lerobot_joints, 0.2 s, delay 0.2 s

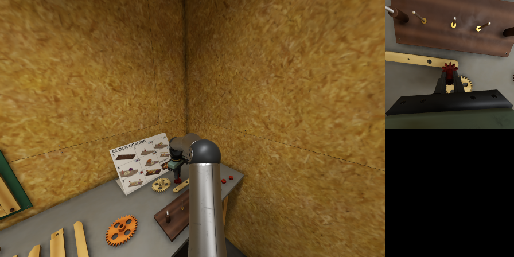R joints 51 35 27 84 -17 64 -33, 522 -318 117, 1 -1 -100, -21 98 -1, 15. Torso joints 498. Base. Camera -2 83 671, 66 -67 -34, -72 -70 0
{"j1.pos": 51.0, "j2.pos": 34.9, "j3.pos": 26.5, "j4.pos": 84.0, "j5.pos": -16.8, "j6.pos": 64.4, "j7.pos": -33.4, "grip.pos": 14, "t1.pos": 497.9, "forward.pos": 0.0, "left.pos": 0.0, "turn_left.pos": 0.0}

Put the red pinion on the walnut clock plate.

{"j1.pos": 58.2, "j2.pos": 18.7, "j3.pos": 29.5, "j4.pos": 103.9, "j5.pos": -10.7, "j6.pos": 60.1, "j7.pos": -40.3, "grip.pos": 0, "t1.pos": 497.9, "forward.pos": 0.0, "left.pos": 0.2, "turn_left.pos": 0.0}
